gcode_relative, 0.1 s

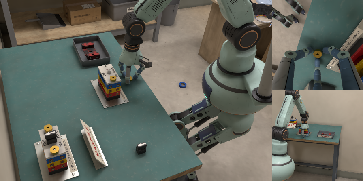R 420 88 16, -1 0 -100, 96 29 -1, 34, tips 0 -25 147, 22 13 147, -22 12 146. Camera 505 1014 796, -9 -73 -68, -100 5 9

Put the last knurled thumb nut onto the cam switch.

G91 G1 X0.0 Y0.0 Z0.0 A-0.2 B0.0 C-0.2 S34.4
